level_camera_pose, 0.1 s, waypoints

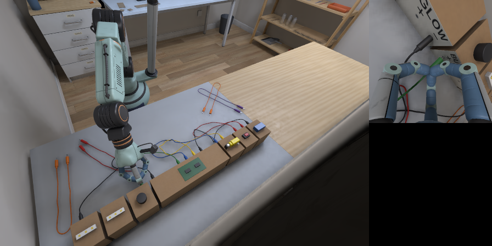R -124 597 216, 27 85 -45, -55 -25 -80, 1, tips 0 -9 133, 7 3 129, -7 6 134. Base. Camera 636, 5 78 63, 100 -6 0
R469649304527585455445475420001t500500500i500500500m500500500 B500500500

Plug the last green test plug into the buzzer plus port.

R469649303530581450444473422004t500517486i484491485m522486477
